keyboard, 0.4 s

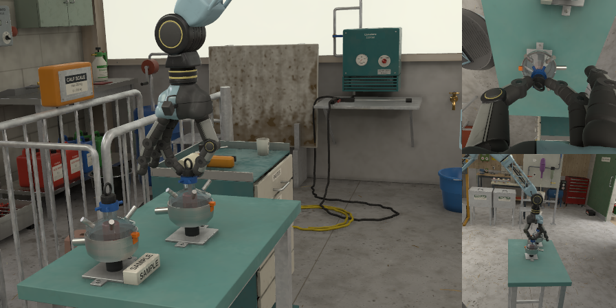R -104 301 1229, 0 100 0, -94 0 34, 21, tips 0 -24 176, 30 95 176, 0 21 178, -30 98 175. Camera 1302, -1 22 98, 100 4 0

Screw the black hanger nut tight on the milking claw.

> d1 f1 e44 x15 ring 0 -2 1
